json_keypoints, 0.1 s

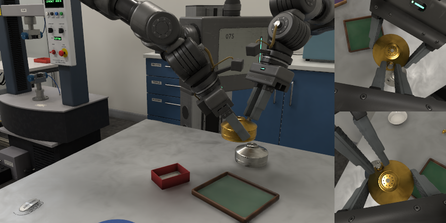R 502 -281 112, 25 56 -79, 91 -41 0, 84. L 501 -245 142, -1 -42 -91, -99 11 -5, 18. Base. Camera 1075 -723 374, -87 39 -30, 41 91 -1
{"right": {"points": [471.2, -348.1, 206.3, 454.4, -259.4, 111.8, 548.8, -302.1, 111.8]}, "left": {"points": [502.1, -194.3, 250.6, 482.6, -242.6, 140.9, 520.1, -247.0, 142.7]}, "base": [0.0, 0.0, 0.000]}

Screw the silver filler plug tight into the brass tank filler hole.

{"right": {"points": [471.1, -348.3, 206.5, 458.6, -261.5, 112.0, 544.4, -300.2, 112.0]}, "left": {"points": [501.4, -194.5, 250.5, 483.4, -251.6, 144.8, 517.9, -237.9, 138.3]}}
